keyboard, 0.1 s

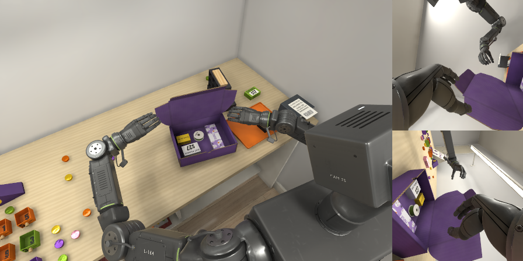R 142 699 607, -53 59 61, -83 -50 -24, 27, tips 13 19 104, 17 58 106, 4 59 105, -11 59 102, -23 61 92. L -173 639 528, 48 35 80, -72 68 13, 59, tips 13 -3 105, 17 -75 106, 3 -75 106, -10 -75 102, -23 -78 91. Base. Camera 865, -1 79 62, 100 2 0

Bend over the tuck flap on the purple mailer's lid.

R> a5 f3 s7 k5 e4 L> d1 r4 s1 k3 l4 x1
